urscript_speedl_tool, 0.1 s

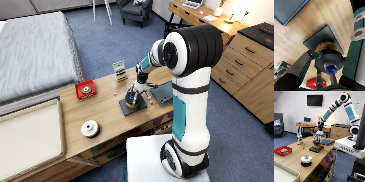R 24 710 486, -5 100 -3, -90 -6 -42, 108, tips 0 3 142, 111 -36 129, 55 74 145, -55 73 146, -110 -35 130. Base. Head -5 54. Camera 821, 0 81 59, 100 0 0

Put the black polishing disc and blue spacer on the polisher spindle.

speedl(in_tool([0.000, 0.000, 0.000, 0.00, 0.00, 0.00]), a=5)
rq_move(104)
set_thumb([0.000, -0.059, 0.024])
set_index([-0.010, -0.002, 0.003])
set_middle([0.065, 0.074, -0.041])
set_ring([-0.064, 0.070, -0.040])
set_little([0.036, 0.005, 0.028])
set_base([0.000, 0.000, 0.00])
set_head([0.00, 0.00])
